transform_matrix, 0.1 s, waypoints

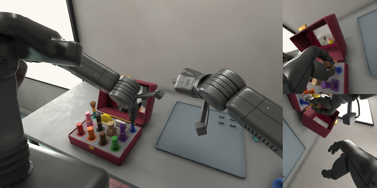R 529 -249 261, 84 -22 -50, 25 97 -1, 61, tips 15 10 125, 23 87 125, 6 87 125, -10 40 66, -22 39 60. L 478 -44 113, 3 -1 -100, -92 -40 -2, 11, tips 15 -33 124, 24 -57 125, 6 -60 125, -10 -43 56, -22 -42 51. Base. Camera -7 -254 559, 80 29 -53, 34 -94 0
right matrix: -0.486 0.250 0.837 0.529 0.116 0.968 -0.222 -0.249 -0.866 -0.011 -0.500 0.261; gripper: 0.061; thumb: 0.015 0.010 0.125; index: 0.023 0.087 0.125; middle: 0.006 0.087 0.125; ring: -0.010 0.040 0.066; little: -0.022 0.039 0.060
left matrix: 0.398 -0.917 0.029 0.478 -0.917 -0.399 -0.007 -0.044 0.018 -0.024 -1.000 0.113; gripper: 0.011; thumb: 0.015 -0.033 0.124; index: 0.024 -0.057 0.125; middle: 0.006 -0.060 0.125; ring: -0.010 -0.043 0.056; little: -0.022 -0.042 0.051
base: 0.000 0.000 0.000

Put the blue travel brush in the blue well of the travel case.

right matrix: -0.486 0.254 0.836 0.529 0.120 0.967 -0.224 -0.244 -0.866 -0.009 -0.501 0.261; gripper: 0.050; thumb: 0.015 0.015 0.124; index: 0.023 0.079 0.126; middle: 0.006 0.079 0.125; little: -0.021 0.039 0.059
left matrix: 0.398 -0.917 0.023 0.477 -0.917 -0.399 -0.005 -0.043 0.014 -0.019 -1.000 0.133; gripper: 0.017; thumb: 0.015 -0.029 0.124; index: 0.024 -0.063 0.126; middle: 0.006 -0.064 0.125; ring: -0.010 -0.043 0.057; little: -0.021 -0.041 0.052
